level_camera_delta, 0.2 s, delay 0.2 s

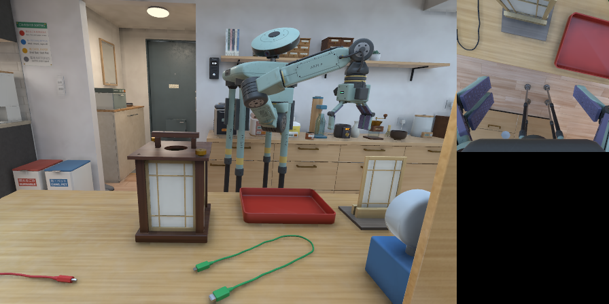R 409 102 786, 0 100 0, -97 0 -23, 120. Base. Camera 1159, 1 24 97, 100 -3 0

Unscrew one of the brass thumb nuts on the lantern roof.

R500500500 B503492493
